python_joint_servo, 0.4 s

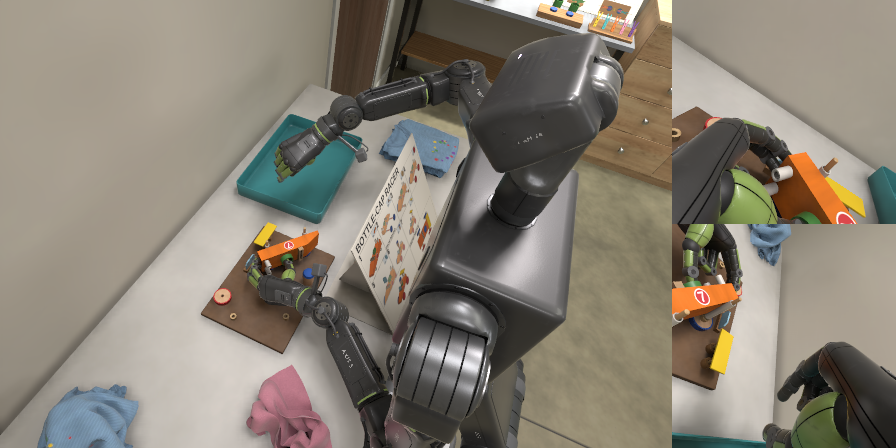R joints 60 69 -78 111 82 -30 -42, 481 -234 176, 41 -1 -91, 31 94 13, 13, tips 15 27 124, 15 67 125, 6 43 74, -10 40 66, -21 39 60. L joints -9 6 -41 100 -57 -31 136, 422 -40 71, 55 -74 -39, -81 -59 0, 51, tips 13 -12 124, 24 -79 125, 6 -76 125, -10 -42 58, -22 -41 52. Torso joints 475. Base. Camera 132 454 963, 17 -60 -78, -91 -40 11
right.servo_j([1.045, 1.212, -1.361, 1.934, 1.439, -0.517, -0.727])
right.gripper.move(0.013)
right.move_thumb(0.015, 0.027, 0.124)
right.move_index(0.015, 0.067, 0.125)
right.move_middle(0.006, 0.043, 0.074)
right.move_ring(-0.010, 0.040, 0.066)
right.move_little(-0.021, 0.039, 0.060)
left.servo_j([-0.152, 0.113, -0.713, 1.744, -0.990, -0.545, 2.375])
left.gripper.move(0.051)
left.move_thumb(0.013, -0.012, 0.124)
left.move_index(0.024, -0.079, 0.125)
left.move_middle(0.006, -0.076, 0.125)
left.move_ring(-0.010, -0.042, 0.058)
left.move_little(-0.022, -0.041, 0.052)
torso.move(0.475)
base.move(0.000, 0.000, 0.000)

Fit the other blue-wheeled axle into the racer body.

right.move_index(0.015, 0.066, 0.126)
left.servo_j([-0.154, 0.110, -0.709, 1.734, -0.998, -0.539, 2.383])
left.gripper.move(0.060)
left.move_thumb(0.013, -0.006, 0.124)
left.move_index(0.024, -0.084, 0.125)
left.move_middle(0.006, -0.082, 0.125)
left.move_ring(-0.011, -0.041, 0.058)
left.move_little(-0.021, -0.040, 0.053)
